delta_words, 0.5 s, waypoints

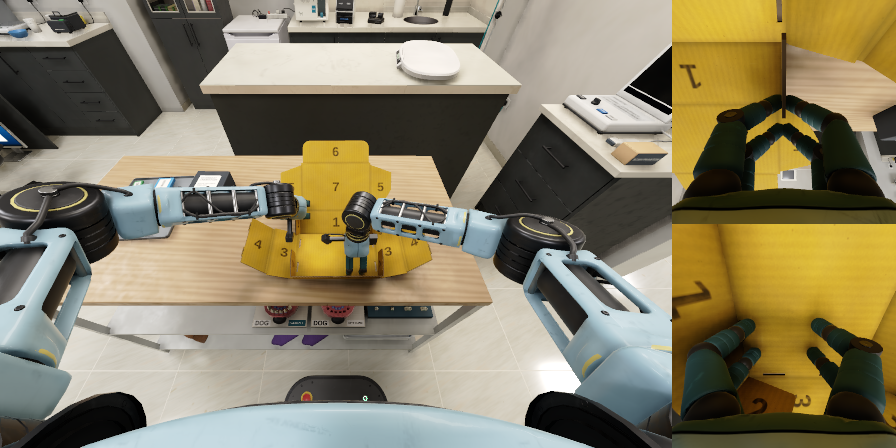R 54 604 335, 0 100 0, -3 0 100, 57, tips 18 -37 131, 19 36 131, -19 35 131, -19 -36 131. L -120 533 467, 0 81 59, -100 0 0, 0, tips 18 6 130, 19 -7 130, -19 -6 131, -19 4 130. Base. Head 0 52. Camera 621, 0 79 61, 100 0 0

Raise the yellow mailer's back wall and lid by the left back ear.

R right 2 down 7 near 1 tipaway 0 open 2t500499500i500501500m500512501r500501501 L right 2 down 12 near 57 tipaway 8t500480488i500531479m500530478r500469477 B500500500 E500499
